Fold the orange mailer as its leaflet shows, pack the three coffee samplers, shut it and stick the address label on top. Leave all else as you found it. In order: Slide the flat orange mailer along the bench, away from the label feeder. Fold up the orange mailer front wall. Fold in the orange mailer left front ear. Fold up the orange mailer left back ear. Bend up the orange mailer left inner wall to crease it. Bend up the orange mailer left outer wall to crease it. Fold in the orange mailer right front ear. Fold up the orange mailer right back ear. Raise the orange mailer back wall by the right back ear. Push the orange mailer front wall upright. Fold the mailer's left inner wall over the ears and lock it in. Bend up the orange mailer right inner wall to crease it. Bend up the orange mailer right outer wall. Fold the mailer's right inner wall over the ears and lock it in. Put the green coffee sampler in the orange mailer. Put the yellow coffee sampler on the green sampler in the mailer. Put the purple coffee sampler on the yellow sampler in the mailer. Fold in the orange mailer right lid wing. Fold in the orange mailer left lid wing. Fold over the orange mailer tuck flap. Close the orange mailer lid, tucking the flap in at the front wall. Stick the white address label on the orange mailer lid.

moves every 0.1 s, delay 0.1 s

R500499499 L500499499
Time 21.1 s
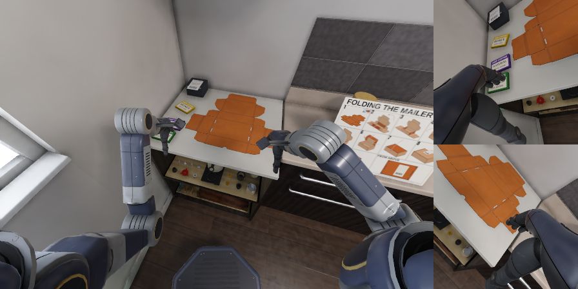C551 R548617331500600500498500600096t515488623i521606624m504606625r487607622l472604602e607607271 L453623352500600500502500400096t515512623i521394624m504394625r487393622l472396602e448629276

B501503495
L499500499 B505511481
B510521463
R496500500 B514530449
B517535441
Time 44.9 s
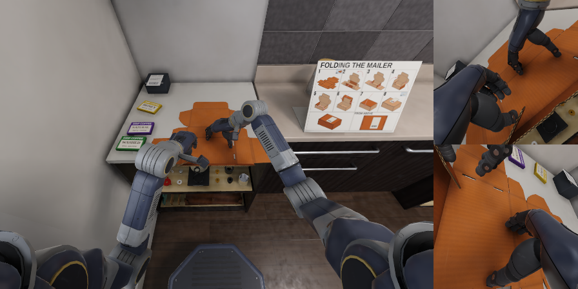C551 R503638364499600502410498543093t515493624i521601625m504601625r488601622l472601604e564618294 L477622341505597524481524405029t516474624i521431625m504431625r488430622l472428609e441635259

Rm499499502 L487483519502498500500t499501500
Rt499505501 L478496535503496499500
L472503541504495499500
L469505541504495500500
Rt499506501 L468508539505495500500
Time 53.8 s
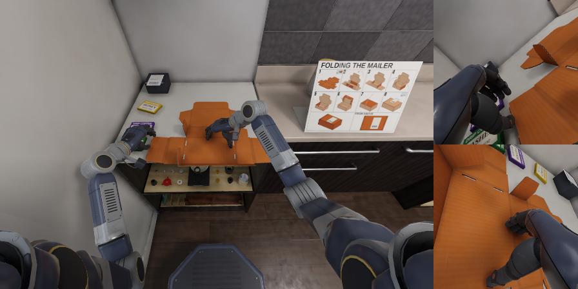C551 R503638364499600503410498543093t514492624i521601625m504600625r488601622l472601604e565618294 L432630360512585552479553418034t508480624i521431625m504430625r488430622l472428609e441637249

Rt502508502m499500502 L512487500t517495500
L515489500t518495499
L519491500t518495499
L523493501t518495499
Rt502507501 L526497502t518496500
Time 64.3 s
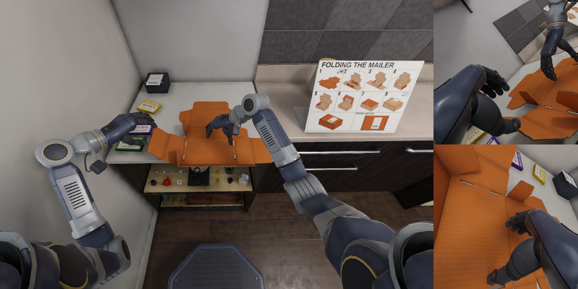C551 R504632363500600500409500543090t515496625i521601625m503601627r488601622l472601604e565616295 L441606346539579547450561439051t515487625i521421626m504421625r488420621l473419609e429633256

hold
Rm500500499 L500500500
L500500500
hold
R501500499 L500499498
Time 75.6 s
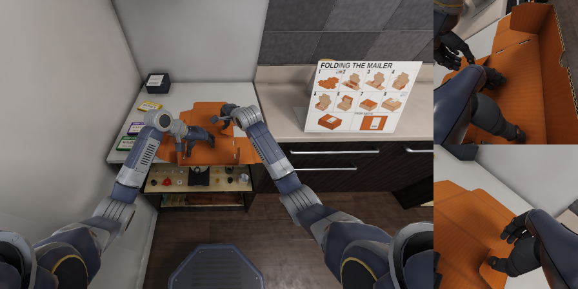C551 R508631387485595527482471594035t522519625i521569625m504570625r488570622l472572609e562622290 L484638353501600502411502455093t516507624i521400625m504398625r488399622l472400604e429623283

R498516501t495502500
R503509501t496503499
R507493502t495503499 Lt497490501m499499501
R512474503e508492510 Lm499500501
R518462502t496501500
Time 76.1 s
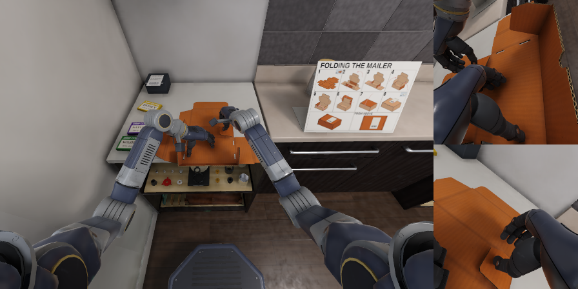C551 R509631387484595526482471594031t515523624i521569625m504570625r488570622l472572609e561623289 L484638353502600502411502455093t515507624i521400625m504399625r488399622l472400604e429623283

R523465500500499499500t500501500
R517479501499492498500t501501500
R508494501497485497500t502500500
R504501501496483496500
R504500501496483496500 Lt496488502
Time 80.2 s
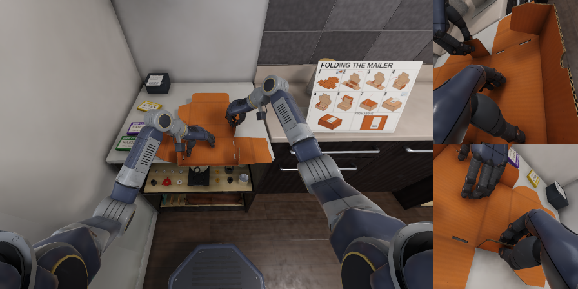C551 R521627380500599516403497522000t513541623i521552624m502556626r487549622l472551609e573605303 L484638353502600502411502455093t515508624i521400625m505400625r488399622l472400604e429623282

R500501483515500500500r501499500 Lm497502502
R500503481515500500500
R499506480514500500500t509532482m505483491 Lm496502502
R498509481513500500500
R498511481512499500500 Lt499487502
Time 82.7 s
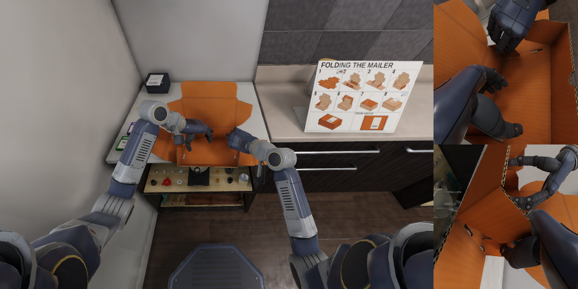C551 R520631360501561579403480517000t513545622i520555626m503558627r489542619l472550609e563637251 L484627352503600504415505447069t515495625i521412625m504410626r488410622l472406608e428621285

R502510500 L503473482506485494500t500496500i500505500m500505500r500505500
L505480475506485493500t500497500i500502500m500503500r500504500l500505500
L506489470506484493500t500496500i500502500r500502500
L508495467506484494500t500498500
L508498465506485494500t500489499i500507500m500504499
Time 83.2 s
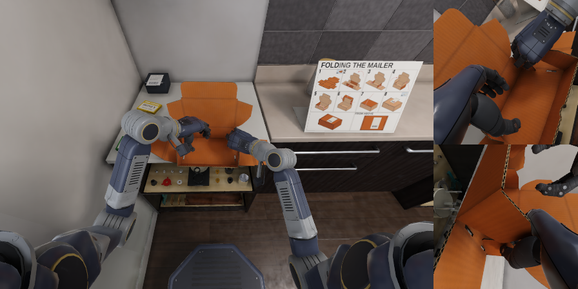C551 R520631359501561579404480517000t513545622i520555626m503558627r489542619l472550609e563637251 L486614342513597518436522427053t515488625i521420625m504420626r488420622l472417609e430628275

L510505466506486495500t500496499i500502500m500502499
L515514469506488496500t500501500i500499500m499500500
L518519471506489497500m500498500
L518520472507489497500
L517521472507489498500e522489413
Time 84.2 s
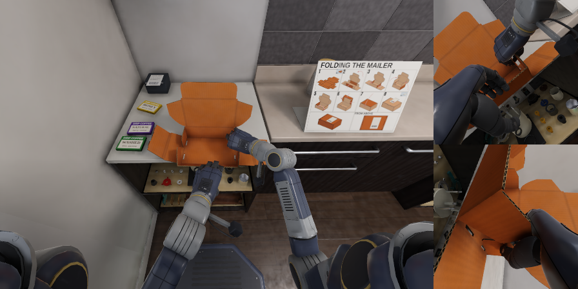C551 R520631360501561579404480517000t513545622i520555626m503558627r489542619l472550609e562637252 L502631314512587548480550416050t515486624i521421625m504420625r488420622l472418609e453627204

R501510501499499498500 L505494523
R500511501503497494500 L502491524500499500500m500500501
R500512500507495491500 L500493519
R501513501510494489500 L499496510m500499501
R501513501509495489500 L499497501
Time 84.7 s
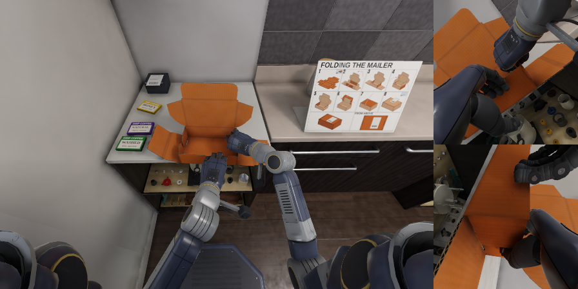C551 R520631360502554584402485512000t513545622i520556626m503557627r489541618l472550609e561637248 L505631325510585552484553417050t515486624i521421625m504422625r488420622l472418609e454633217

R501512501504497493500i499475488r498508504 L497496492m499498500
L490495489
L472494493500500499500
L455494498500500498500
L449494500499500497500m501500500
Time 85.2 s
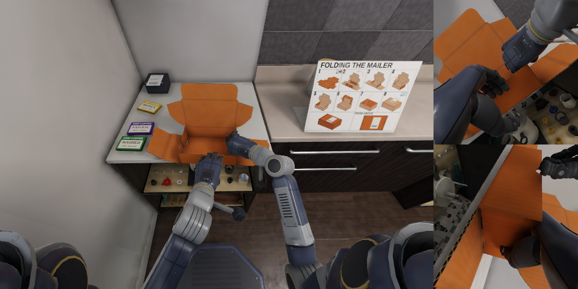C551 R520632360502546589401492506000t513546621i520557627m502557627r489540618l472550609e559637246 L498628322511585552484553417051t515486624i521421625m503420626r488420622l472418609e454630211

L448494501499500497500
Rm502484492r498510505 L448494501500500497500
L448494501
L448495502500499498500
L449497503499499497500
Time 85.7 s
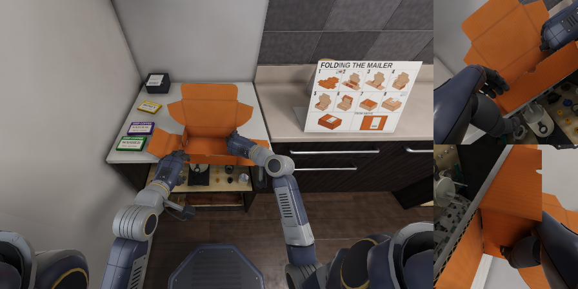C551 R520632360502546589401492506000t513546621i520557627m501557627r489540618l472550609e559637246 L470625322516584552487554417051t515486624i521421625m504420626r488420622l472418609e450627204

L449500506499500497500e508509517
L449503508500500497500e513513526
L449506510500499497500
L452507513500499497500
L456507519500500497500
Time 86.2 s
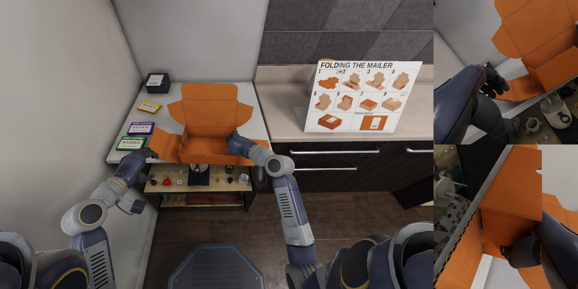C551 R520632360502546589401492506000t513546621i520557627m501557627r489540618l472550609e559637246 L442625325520583552490554416051t515486624i521421625m504420626r488420622l472418609e453632215

L466508527500500498500
L487508538499499498500
L505507546499499497500
L513505549
Ri499474487m504483491r498511506 L514505546500500498500
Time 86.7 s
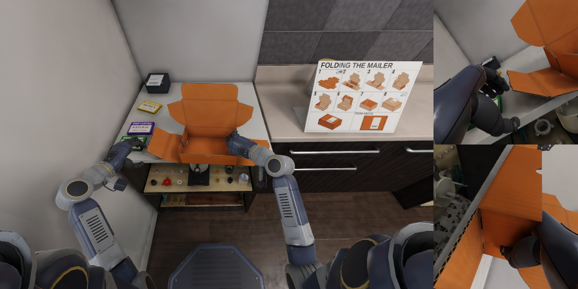C551 R520632360502546589400492506000t513546621i520557627m501557627r489540618l472550609e559637246 L429629342525582551494554416051t515486624i521421625m504420626r488420622l472418609e451638240

L512504535
Ri499476489m504485493r499508504 L509503523500499499500
L506501511
hold
R501512501
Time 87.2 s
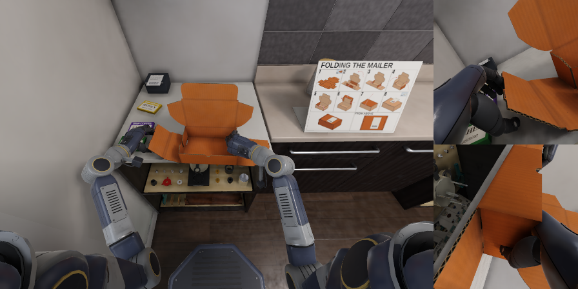C551 R520632360502545589400492506000t514546621i521557626m502557627r489540618l472550609e559637246 L434631359528582551495554416051t515486624i521421625m504420626r488420622l472418609e450637251

Li501500500
L504501500501500500500
L514505502503500500500
L523506502503500500500
L527502501502500500500
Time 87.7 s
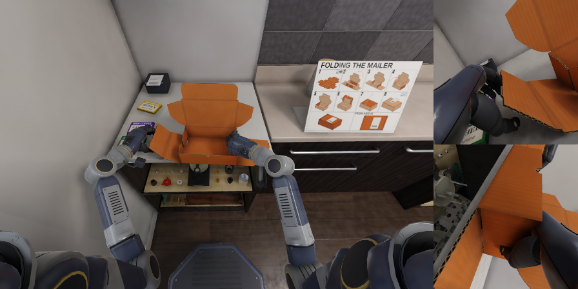C551 R520632360502545589400492506000t514546621i521557627m502557627r489540618l472550609e559637246 L437632359527580553496556417051t515486624i521421625m504420626r488420622l472418609e450637248

L527497500501502501500
L527493499502507502500
L526490499503512502500
L521488500502515503500i500500501
L516489501501516503500
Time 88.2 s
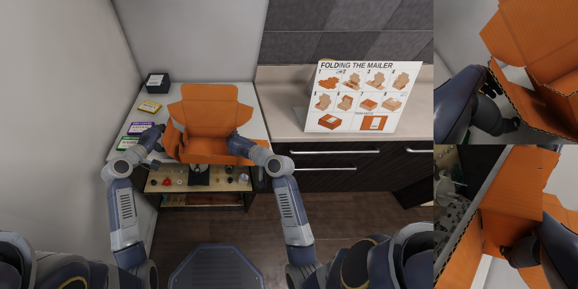C551 R520632360502545589400492506000t514546621i521557627m502557627r489540618l472550609e559637246 L451629359531579553487559421051t515486624i521420625m504420626r488420622l472418609e450638246

L513491501501516503500
L512492501502516503500
L512493500502517502500
L513494500502517502500i501499499
L515495499502518502500i501497499
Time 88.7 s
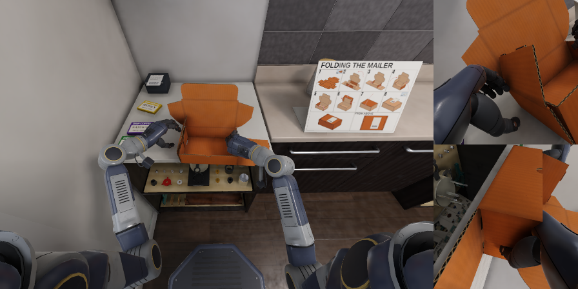C551 R520632360502545589400492506000t514546621i521557627m502557627r489540618l472550609e559637246 L458625359542579545461560430050t515486624i520423626m504420626r488420622l472418609e450636258

L515496498502518502500i502496500
L514499498502518502500i502493501
L513501498502518503500
L511501498502517502500i502496500
L508501498502517502500i502498500
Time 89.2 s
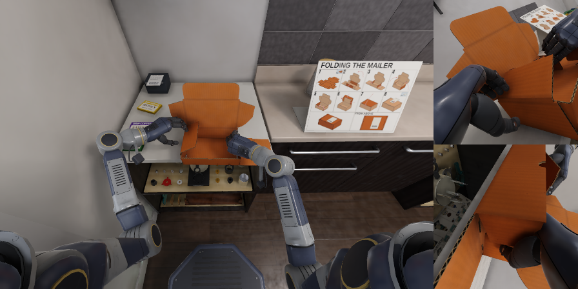C551 R521632360502545589400492506000t514546621i521557627m502556627r489540618l472550609e559637246 L465622358552579534438561451051t515486624i521419625m504420626r488420622l472418609e448633269

L506502498502516502500i502500500
L504502498502514501500i501502500
L502502499501508501500m500501500
Li500503500
Li500504500m500501500
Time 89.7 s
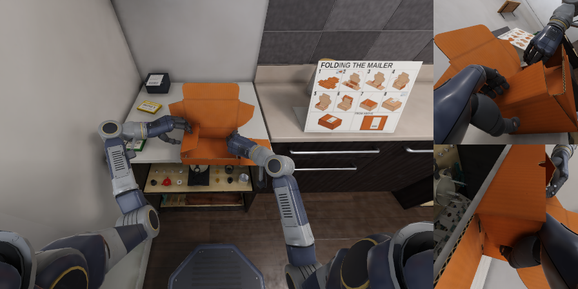C551 R521632360502545589401492506000t514546621i521557627m502556627r489540618l472550609e559637246 L468622357558578523427562471053t515486624i522417625m504420625r488420622l472418609e445629277

L501502499
Li499505500
L502502500500499502500t500494500i499507500m500506500r500506500l500505500
L505503500503497506500t500488500i499512500m500512500r500512500l500511500
L507505500505496511500t500488500i500512500m500512500r500512500l500511500
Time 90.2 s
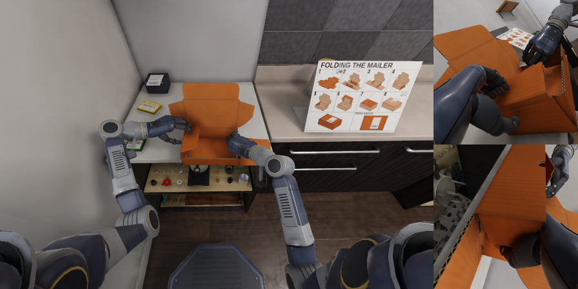C551 R521632360502545589401492506000t514546621i521557627m502556627r489540618l472550609e559637246 L468622356556579524426561471047t515483624i521420625m504423626r488423622l472421609e445629277

L505507500506497513500t500489500i500512500m500513500r500511500l500511500
L502508501507498512500t500502500i500508500m500504499r500506500l500505500
L501509502508499512500t501494498i500502499r500501500l500502500
L500509502508499512500
L500508502509499512500r500498500
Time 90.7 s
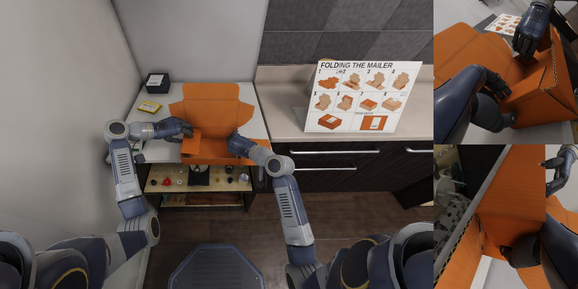C551 R521632360502545589401492506000t514546621i521557627m502556627r489540618l472550609e559637246 L469624357537585538415547477029t515475624i521431625m504431625r488435622l472432609e446631274

L500508503509500511500t500498500i499502500
L499509503509500511500m500501499
L498509503510500511500
L497510503510501511500t500499500i500502500
L497512503510501512500
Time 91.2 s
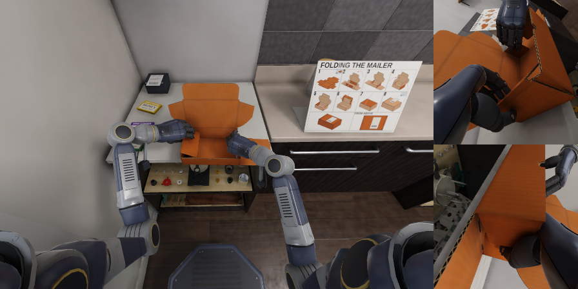C551 R520632360502545589401492506000t514546621i521557627m502556627r489540618l472550609e559637246 L469626358521582553407533486028t515472624i520428625m504430625r488434622l472432609e447633270

L497513504511501512500
L497514505511501511500
L497515505510501511500i501507499
L496517505510502511500
L495518506511502511500
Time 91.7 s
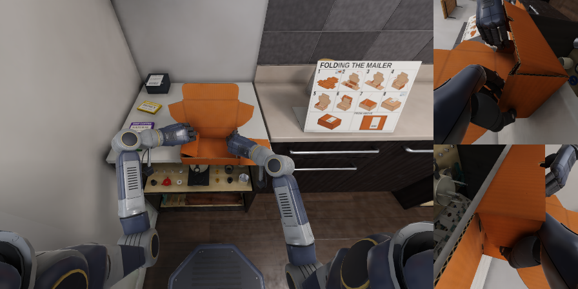C551 R520632360502545589401492506000t514546621i521557627m502556627r489540618l472550609e559637247 L469627360511570570402518497031t516472624i519422625m503429624r488434622l472432609e447635265

L494520506509502511500
L493526507504500508500
L492532507
L491534506
L491536506
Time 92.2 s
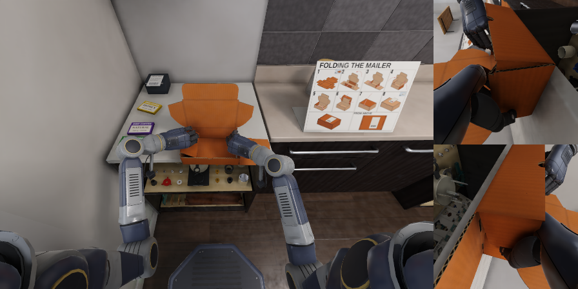C551 R520632361502545589401492506000t514546621i521557627m502557627r489540618l472550609e558638248 L469629362510559580401511504035t515472624i516418625m502426625r488434622l472432609e447636260

L491538506
L491537506
L490535505
Lt501498499
hold
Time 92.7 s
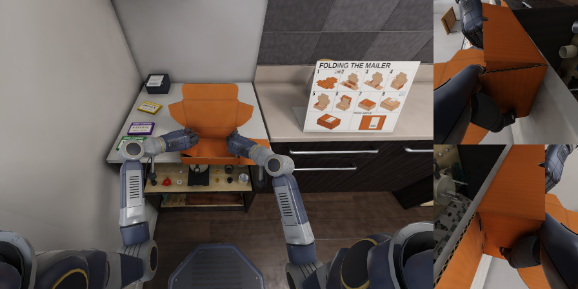C551 R520632361502545589401492506000t514546621i521557627m502557627r489540618l472550609e558637248 L469631362512557581401513505041t515473624i514413624m500421625r488434622l472432609e447636259

hold
L491528505
L491523505
L491521505
R498511501 L491520505
R498507501 L491520505
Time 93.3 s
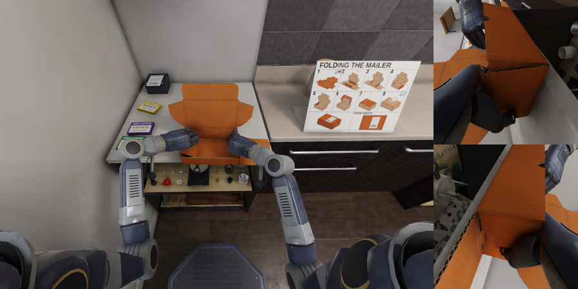C551 R520632361502545589401492506000t514546621i521557627m502557627r489540618l472550609e558637247 L469631362511559580401513504041t516473623i514413625m501421625r488434622l472432609e447636259

R497504501497499498500 L491521505
R497502502492499498500 L491525504
R497502502487500499500 L491530504
R498502502485500499500 L491533504
R498503502484499499500 L490536504
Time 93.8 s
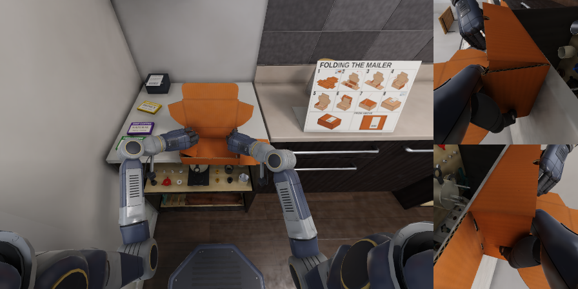C551 R520631361502553585400493507000t514545622i521557627m502556627r489540618l472550609e562637253 L469631362511559580401512504040t516473623i515414625m501421625r488434622l472432609e447636259

R497505502489499499500 L490539505
L490541505
L490540504r500502499
R498502503499500500500 L498503503499500500500
L498503504499500500500
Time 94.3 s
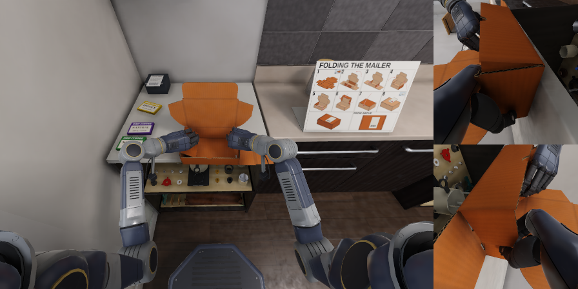C551 R520631361502563578400494507000t515545622i521557627m502556627r489539617l472550609e567635261 L469632362512557582401514505043t515473623i513412624m499420625r487432622l472432609e447636258

L497506504t500494499
Lt500491499m501505500
Lt500489498i502516499
R500505501
Lt500489498i501514499m501504499
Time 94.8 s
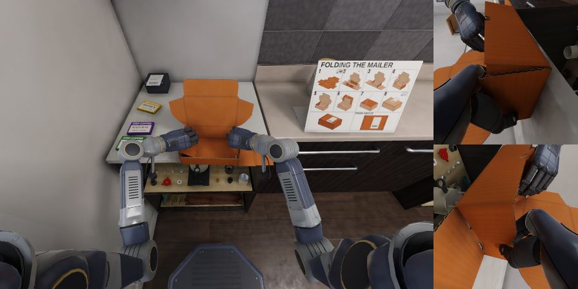C551 R520630360501563578400493507000t515546622i521557627m502556627r489540618l472550609e567635259 L470630361514556582402516506041t516477624i518417626m503426626r487435621l472432609e447636257

R501508500500501499500 Lt500495499i501506500m500502499
R503511498501502500500 Lt500501500i500499500m500499500r500499500
R504514497501503500500t504528483i498476488r498509504 Lt500502500i501498500m500498500r500498500l500498500
R504516498500503501500 Lt500504500i501498500m501497500r500496500l500496500
R504514500 L499506501495498502500t500505500i501498500m501497500r500495500l500495500
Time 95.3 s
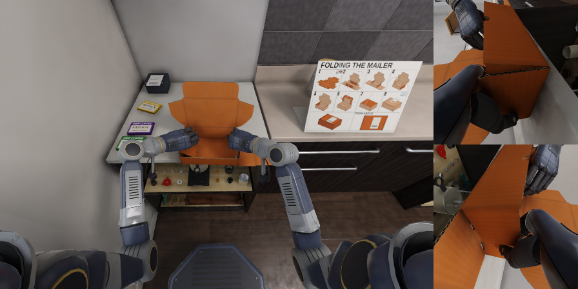C551 R521631360502560580401492509000t515546622i521557627m502557627r489540617l472550609e565636255 L470631362514556582401516506044t516478624i517414625m502424626r487434621l472432609e447636257

L501504501490497502500t500513500i502493500m501490499r500485500l500486500
R502512502497501499500 L502502501488496502500i503492500m502491499r500484500l500483500
L502500501488496502500t499508500i503493500m502492499
L501496499488497497500i504497500m501499500r500494500l500495499
L500494496488496491500i504500500m500502500
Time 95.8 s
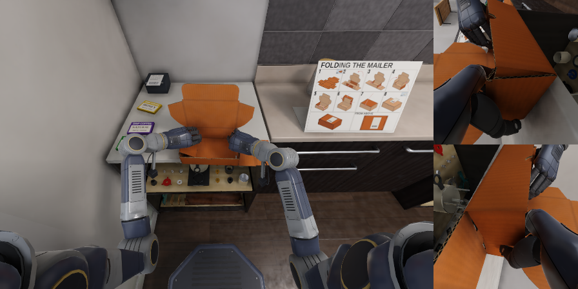C551 R522631359503558581401490511000t514546621i522557626m502558627r489541617l472550609e563637251 L471631361509569572401514499068t516491624i519403625m504412625r487416621l472412610e447635262

L498493494488496488500i502503500m500504500
L498493493488496487500i500504500m500504500
L497494494488496487500i499505500m500504500
L497494494488496487500
L497494494488496487500
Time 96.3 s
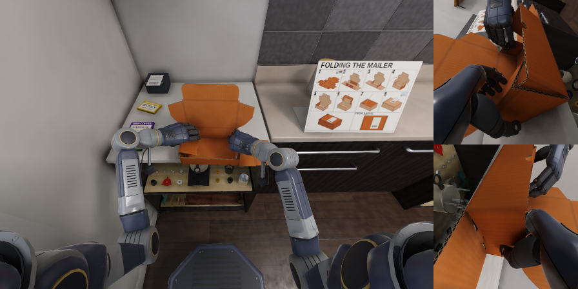C551 R522631359503558581401490511000t514546621i522557626m502558627r489541617l472550609e563637251 L470628357521580556407533487067t515492624i522406625m504414625r487414621l472412609e447634266

L497495494488497487500
L497495494489497487500i500501500m501502500
L497496494489496487500i500503500
L497498488491492490500i500505500m501501500
L496499481493487494500i500506500
